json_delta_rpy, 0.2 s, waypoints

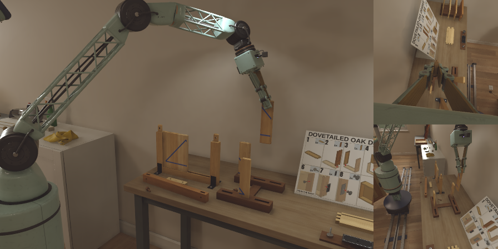R 770 -699 406, 1 -46 -89, -100 0 -1, 11. Base. Camera -594 -1089 673, 83 49 -26, 51 -86 0

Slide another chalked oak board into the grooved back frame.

{"arm": {"position": {"x": -15.5, "y": 103.7, "z": 6.2}, "rotation": {"roll": 0.5, "pitch": 0.6, "yaw": -0.2}, "grip": 0.00}, "base": {"forward": 0.0, "left": 0.3, "turn_left": 0.0}}
